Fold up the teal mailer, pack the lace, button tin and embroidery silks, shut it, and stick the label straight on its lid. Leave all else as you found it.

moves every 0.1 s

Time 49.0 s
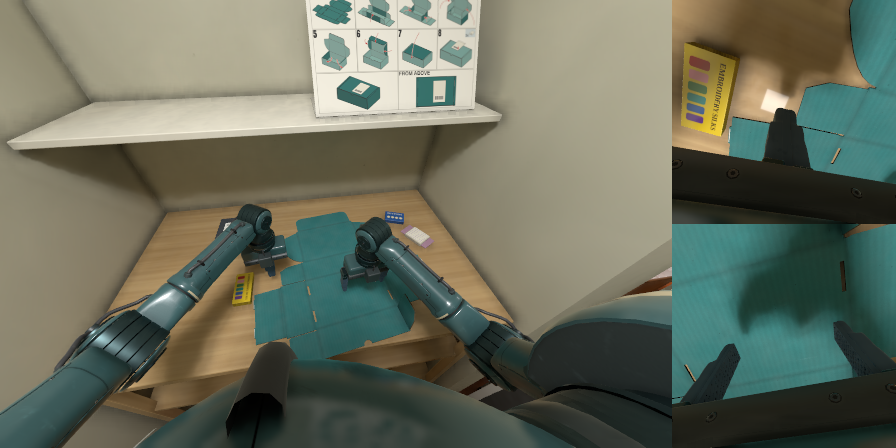C544 R519644338498600508596500528100e569608280 L452644346500600499596500529000e423589277 E486543

R499522500 L501522502500499500500
R498518499 L501520501
R499514500 L500517500
R500512500 L499510500
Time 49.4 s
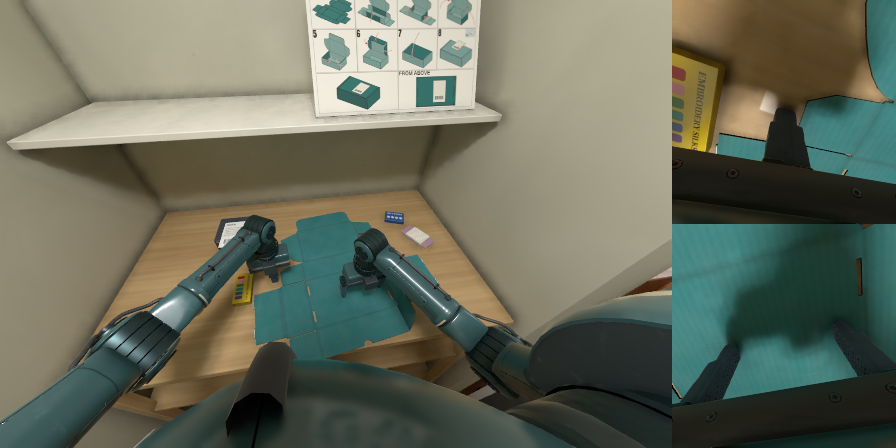C544 R518652338498600509596500528100e569609278 L452652347500600499595500530000e426590277 E486543

R500512500 L500506500
R500512500
hold
hold
R500514500499500500500 L503504501
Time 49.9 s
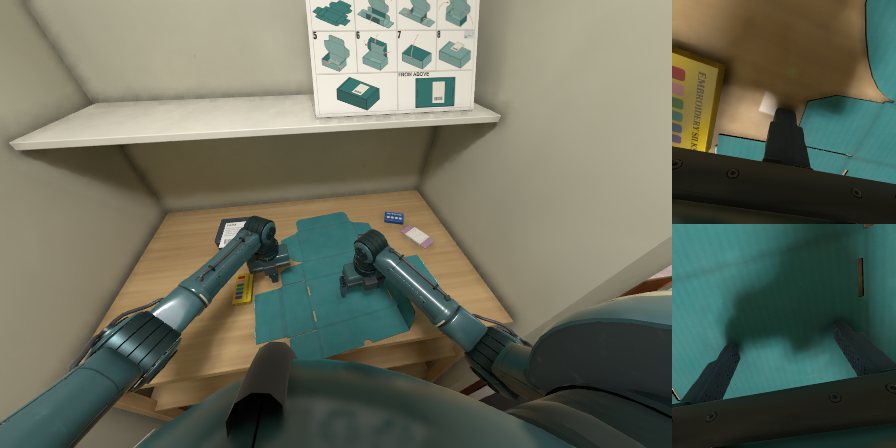C544 R518652339498600509596500528100e569610279 L452653348500600500595500530000e427590278 E486543

R500515500 L507502502499499500500
L510501503
L510500504
L505496503
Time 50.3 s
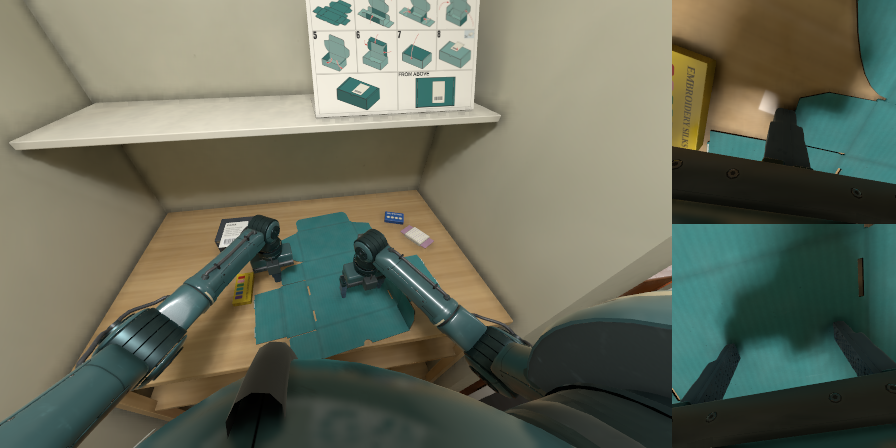C544 R518652339498600508596500528100e569609279 L454652348500600499595501531000e429590279 E486543

L505490503
L506486504
L508485505
L510485505
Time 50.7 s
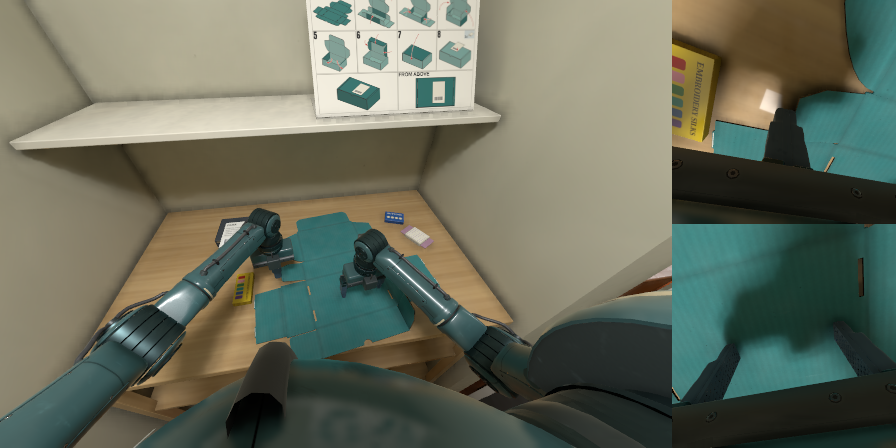C544 R518652339498600508596500528100e569609279 L456647348499600499595501531000e428589279 E486543

L512485506
L515486506502500499500
L518487507503500499500
L522490508504501499500
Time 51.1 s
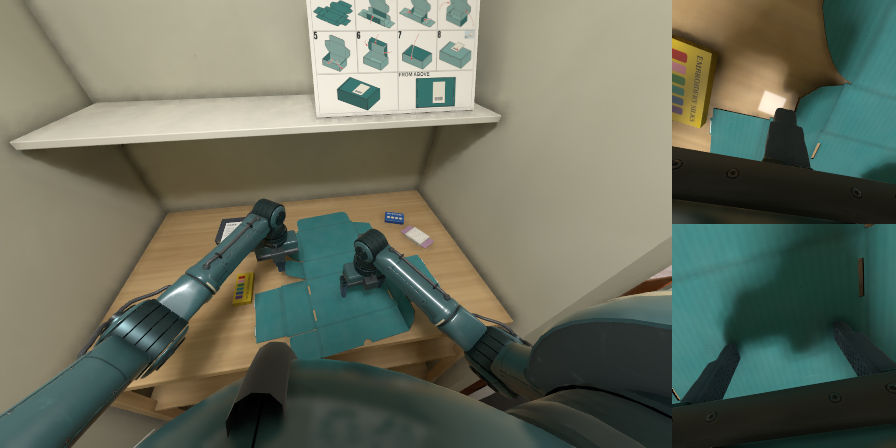C544 R519652339498600509596500528100e569609280 L460640350498600501595501531000e430587281 E486543

L527494510506501500500
L532500511507500501500e513498503
R500502502500500500500 L495501501499500500500e497500500
R501502502 L481499497496500499500
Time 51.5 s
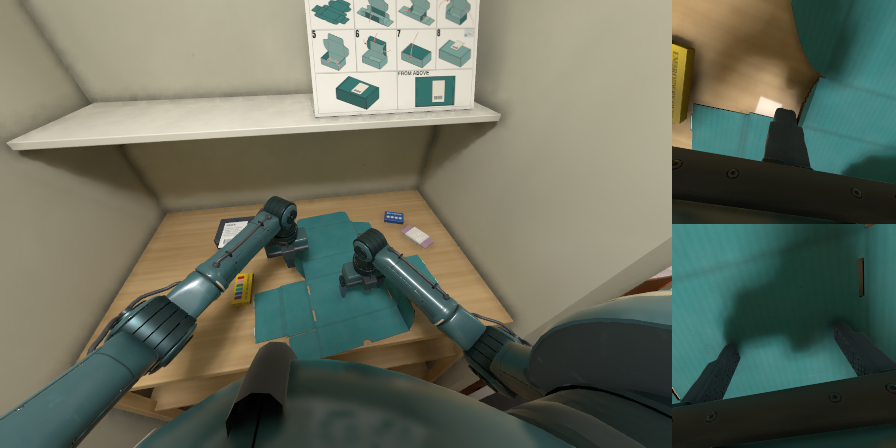C544 R518652338498600508596500528100e568609279 L462639351497600504595501531000e432586281 E486543

hold
hold
hold
hold
R501505500
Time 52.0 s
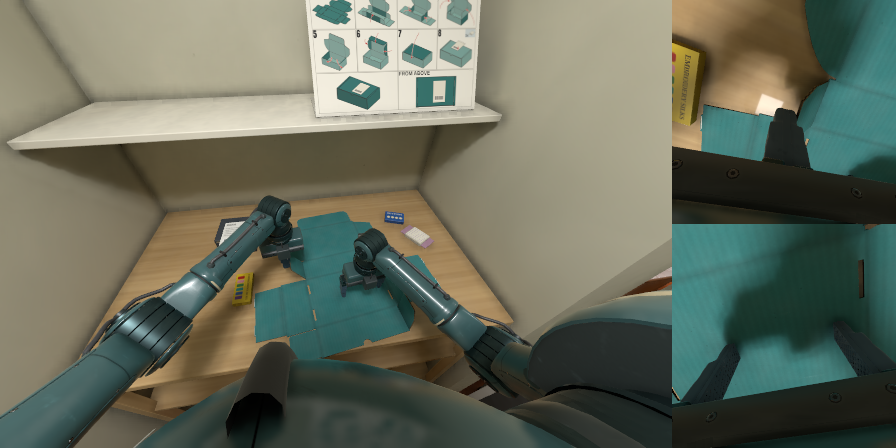C544 R518652339498600509596500528100e569609279 L463639350498600504595501531000e431587281 E486543

R501507500
R501508500
hold
hold
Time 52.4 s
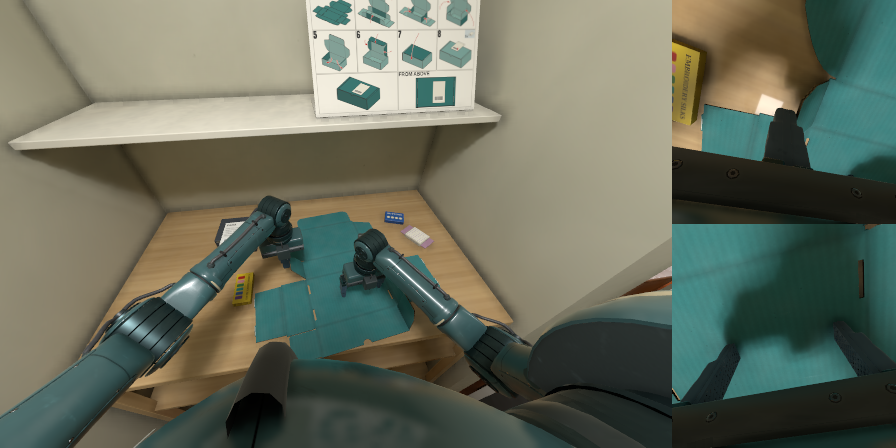C544 R518652339498600509596500528100e569609279 L462639351498600504595501531000e431587281 E486543

L505502503501500500500
L512502504503500500500
L522501507505500501500
L527502509506500502500
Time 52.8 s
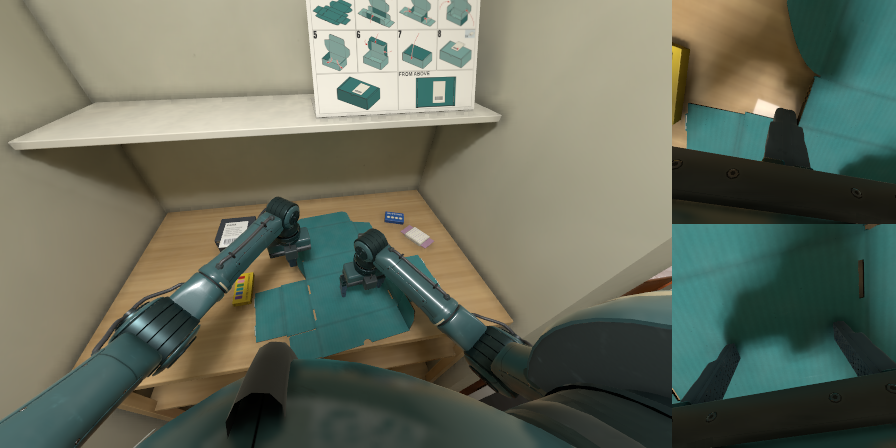C544 R518652339498600509596500528100e569609279 L469639353497600509595500531000e434587281 E486543

L529506511507500502500
L527512510506500502500
L523519508504500501500
L518523506
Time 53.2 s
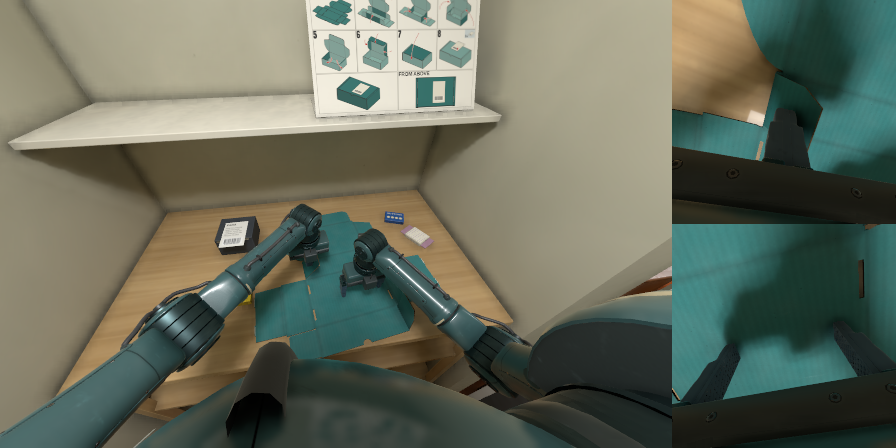C544 R518652339498600509596500528100e569609279 L479644356495598517595500531000e443586282 E486543

L511523504
L505520502
L501512501
L500502501
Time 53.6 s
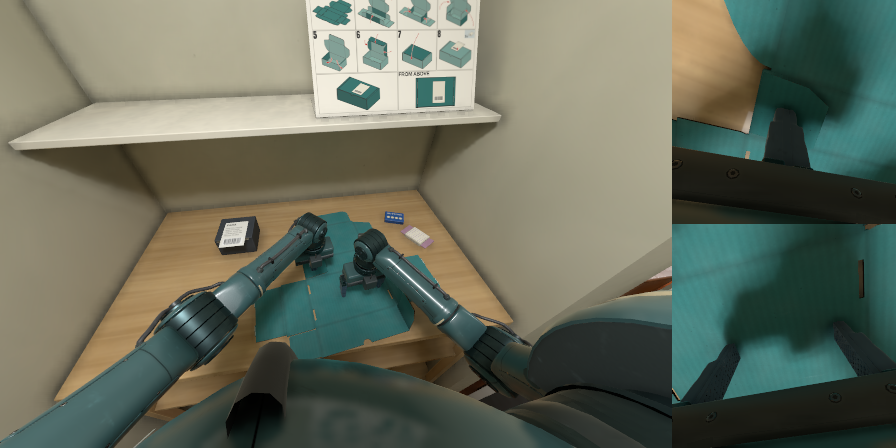C544 R518652339498600509596500528100e569609279 L482650357495598517595500531000e449585283 E486543

L499494501
L497486500
L493480499
L489479497
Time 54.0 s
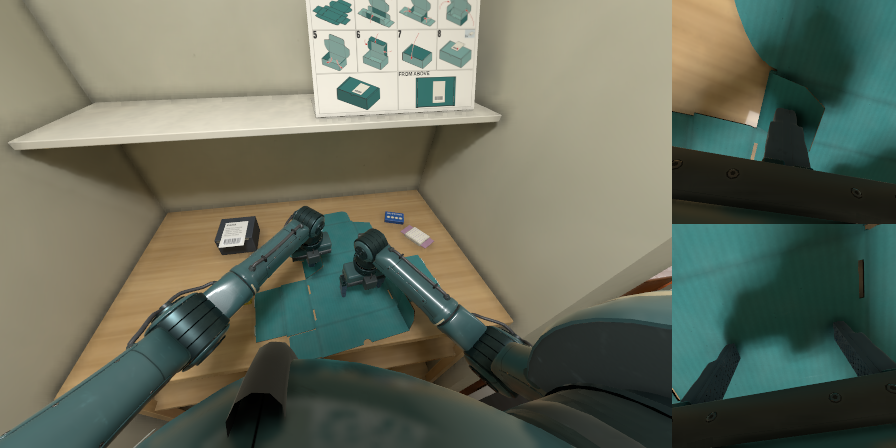C544 R518652339498600509596500528100e569609279 L480644356495598517595500531000e445586282 E486543

L485482496
L482486495
L479491494
L479494491e476505494
